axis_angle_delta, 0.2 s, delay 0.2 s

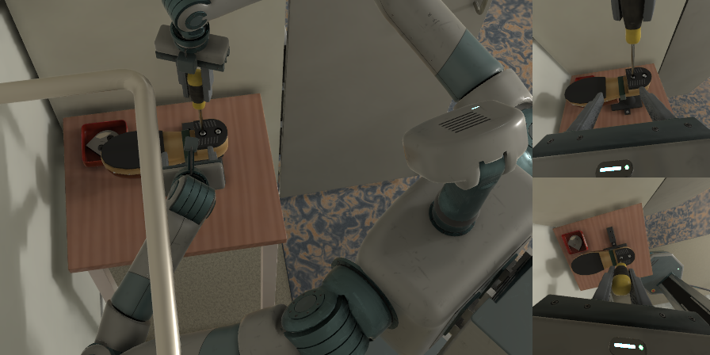R 613 40 344, 0 0 -100, -84 -55 0, 31. L 576 111 218, 61 -41 -68, -56 -83 0, 84. Base. Camera -95 530 1586, 34 -33 -88, -68 -73 1

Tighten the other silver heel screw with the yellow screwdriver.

right position: 0.0 0.0 -0.4; rotation: 0.04 0.02 -1.00 7.3; gripper: 0.0
left position: 0.0 0.0 0.0
base: 0.0 0.0 0.0
